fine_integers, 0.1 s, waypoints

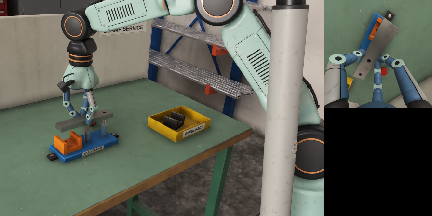R 469 290 94, -1 -1 -100, 100 6 -1, 17, tips 0 -39 146, 5 2 146, -5 2 146. Base. Camera -306 719 536, 66 -63 -42, -65 -75 11
46866,29040,9418,-21462,-22887,185,1746,0,-3946,14585,458,233,14586,-509,235,14575,0,0,0

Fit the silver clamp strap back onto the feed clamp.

46821,29084,9385,-21432,-22988,130,3351,0,-1046,13532,-2792,-1584,11508,2762,-1576,11498,-8,26,1
